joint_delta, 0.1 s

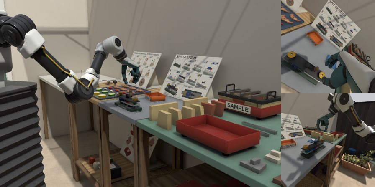R joints 28 25 104 5 -99 32, 515 -411 158, 0 0 -100, 82 -57 0, 34, tips 15 22 125, 24 72 126, 6 72 125, -10 40 66, -21 39 60. Torso joints 377. Base. Camera -785 -1014 386, 90 38 -20, 38 -92 -1

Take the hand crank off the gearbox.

R545412424402527484499t500500500i500500500m500500500l500500500 B500500500
